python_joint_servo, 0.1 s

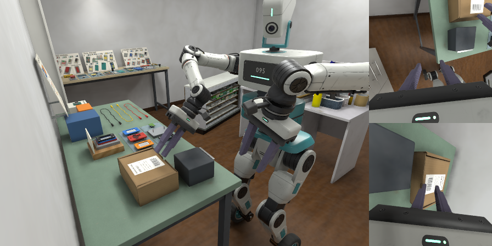R joints 105 5 -117 81 -119 59 1, 658 1 107, 71 0 -71, 71 0 71, 27. L joints 115 55 -110 84 -61 85 26, 505 288 168, 0 -30 -95, -1 -95 30, 60. Torso joints 346. Base. Camera 935 629 519, -48 -78 -41, -84 54 -4
right.servo_j([1.839, 0.096, -2.043, 1.414, -2.080, 1.033, 0.019])
right.gripper.move(0.027)
left.servo_j([2.005, 0.955, -1.912, 1.461, -1.059, 1.481, 0.452])
left.gripper.move(0.060)
torso.move(0.346)
base.move(0.000, 0.000, 0.000)

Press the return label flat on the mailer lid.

right.servo_j([1.839, 0.092, -2.049, 1.408, -2.118, 1.027, 0.041])
right.gripper.move(0.000)
left.servo_j([2.004, 0.954, -1.912, 1.460, -1.058, 1.481, 0.452])
